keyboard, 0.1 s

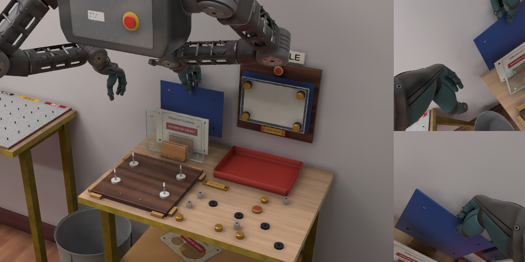R -10 799 1798, 18 98 6, 46 -14 88, 0, tips 14 43 123, 23 54 125, 6 56 125, -10 43 56. L -283 818 1796, -4 100 2, -42 0 -91, 36, tips 15 -21 125, 24 -72 125, 6 -73 126, -10 -41 66. Base. Camera 1025, 1 47 88, 100 -1 0

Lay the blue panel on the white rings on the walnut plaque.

R> a1 r4 s1 k1 L> x17 thumb 1 -11 -2 index -1 5 0 middle 0 4 -1 ring 0 0 -2
